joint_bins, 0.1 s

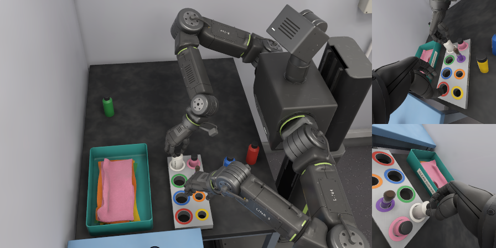R joints 113 13 -111 122 -119 67 -82, 418 56 105, 1 -3 -100, 94 34 -1, 16, tips 13 24 105, 18 52 105, 4 53 106, -11 46 102, -24 48 92. L joints 124 93 -114 139 96 -60 1, 366 251 152, 0 0 -100, -70 72 0, 32, tips 12 -17 104, 18 -61 105, 3 -62 105, -11 -62 102, -23 -64 92. Torso joints 610. Base. Camera 509 853 1107, -10 -68 -73, -99 12 3

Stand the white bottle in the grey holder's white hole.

128 128 128 127 128 128 127 5 127 119 130 128 133 130 128 131 130 128 128 128 128 128 128 128 128 128 128 128 128 128 103 128 128 128 128 128 128 128 128 128 128 128 128 128 128 128 128 128 128 128
